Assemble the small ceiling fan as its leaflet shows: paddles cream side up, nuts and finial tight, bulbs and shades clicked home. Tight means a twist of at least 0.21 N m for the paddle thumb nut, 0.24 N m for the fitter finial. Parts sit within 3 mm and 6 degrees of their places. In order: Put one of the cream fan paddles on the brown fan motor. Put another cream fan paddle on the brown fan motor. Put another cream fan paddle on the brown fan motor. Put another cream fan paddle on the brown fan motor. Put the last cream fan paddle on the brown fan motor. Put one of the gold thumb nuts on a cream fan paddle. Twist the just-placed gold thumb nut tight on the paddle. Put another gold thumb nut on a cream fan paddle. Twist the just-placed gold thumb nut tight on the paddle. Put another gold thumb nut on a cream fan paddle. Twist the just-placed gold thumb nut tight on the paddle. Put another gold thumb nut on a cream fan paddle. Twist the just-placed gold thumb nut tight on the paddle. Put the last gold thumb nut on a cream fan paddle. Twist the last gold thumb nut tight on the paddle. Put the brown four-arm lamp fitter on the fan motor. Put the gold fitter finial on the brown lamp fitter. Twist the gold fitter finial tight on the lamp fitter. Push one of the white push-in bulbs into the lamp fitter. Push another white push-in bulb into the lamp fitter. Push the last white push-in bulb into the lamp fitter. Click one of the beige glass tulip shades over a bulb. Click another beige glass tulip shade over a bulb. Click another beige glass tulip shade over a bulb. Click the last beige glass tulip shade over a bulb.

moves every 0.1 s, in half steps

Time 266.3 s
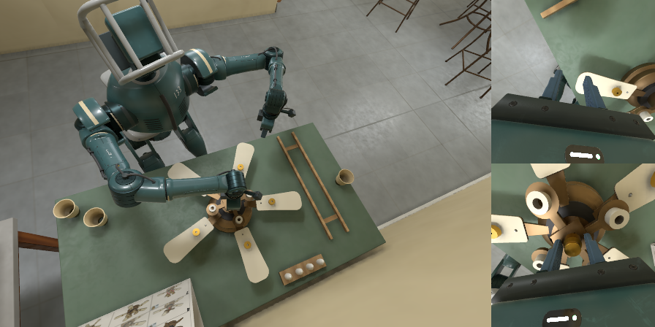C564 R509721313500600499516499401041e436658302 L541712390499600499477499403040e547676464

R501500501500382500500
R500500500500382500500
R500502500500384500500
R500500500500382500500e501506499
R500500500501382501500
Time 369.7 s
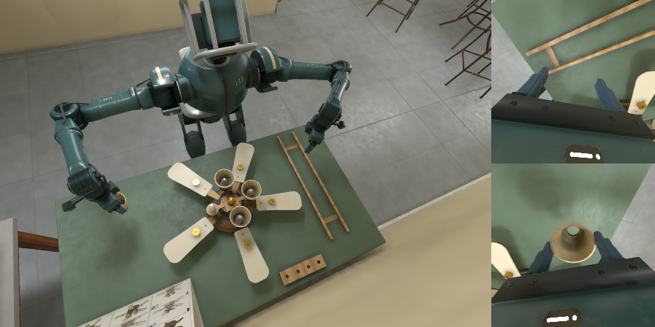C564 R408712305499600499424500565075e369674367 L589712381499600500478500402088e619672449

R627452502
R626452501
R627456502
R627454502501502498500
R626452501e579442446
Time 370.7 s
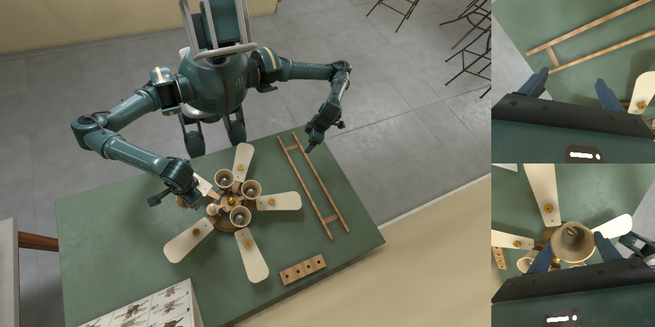C564 R474689305499600500424500565075e409648339 L589712381499600500478500402088e619672449

R595484501
R567494500
R543500501
R520502500
hold
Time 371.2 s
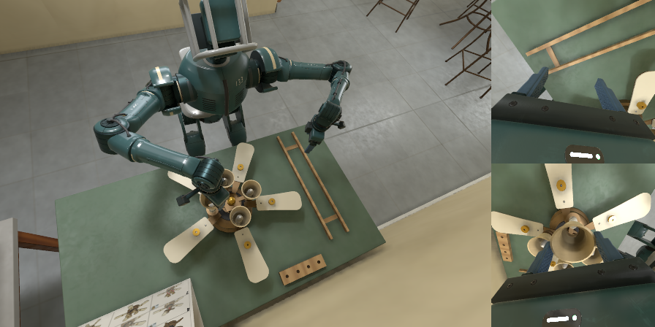C564 R491687305500600499425500566075e423645336 L589712381499600500478500402088e619672449

hold
hold
R498510499
R498522499e496502498
R498540499e494508498
R500554500
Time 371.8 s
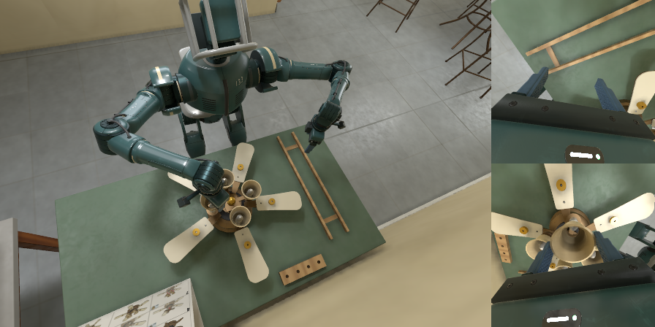C564 R490691305500600499425501566075e423646336 L589712381499600500478500402088e619672449

R500560500
R500552500
R499538502
R500520500
R500508500
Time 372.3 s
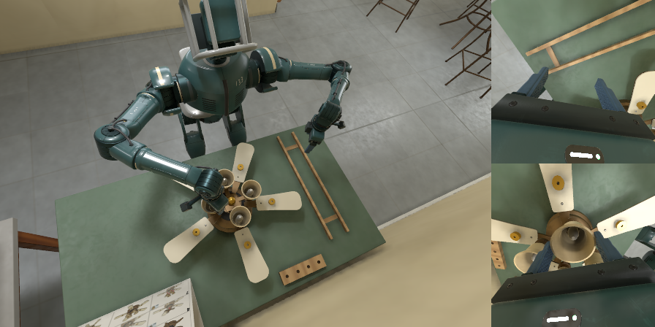C564 R490703305500600499425501566075e421651334 L589712381499600500478500402088e619672449

hold
hold
hold
R500506500
R500512500
R500516500
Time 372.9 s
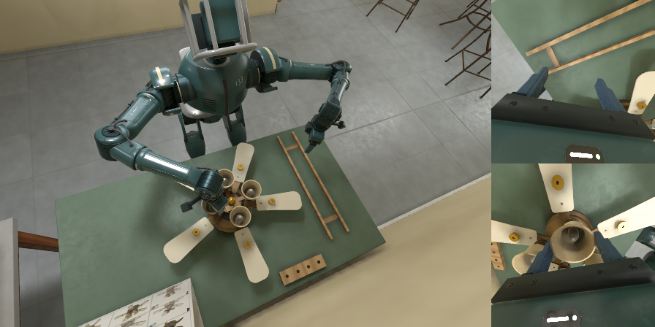C564 R490705305500600499425501566075e421652334 L589712381499600500478500402088e619672449

R500514500
R500516500
R500516500
R500518500
R500524500
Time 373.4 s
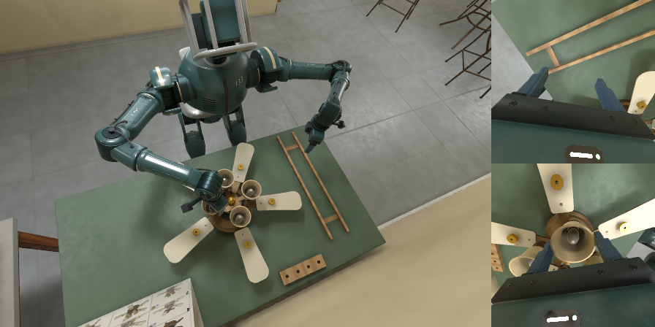C564 R490707305500600499425501566075e421652333 L589712381499600500478500402088e619672449

R500528500
hold
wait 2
R500518500
R500510500
R500502500
